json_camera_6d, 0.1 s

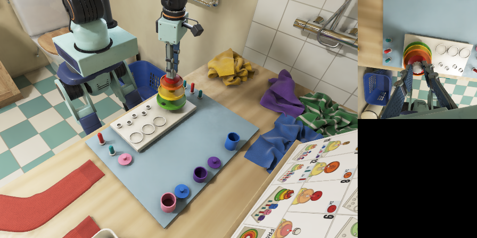R -22 -170 757, -5 67 74, -34 68 -64, 26. Base. Camera 634, 4 -68 -74
{"arm": {"position": [-0.022, -0.170, 0.757], "rotation": [0.939, 0.282, -0.198, -0.341, 0.684, -0.644], "gripper": 0.026}, "base": [0.000, 0.000, 0.000]}

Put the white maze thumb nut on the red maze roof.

{"arm": {"position": [-0.021, -0.170, 0.758], "rotation": [0.939, 0.282, -0.199, -0.342, 0.684, -0.644], "gripper": 0.039}, "base": [0.000, 0.000, 0.000]}
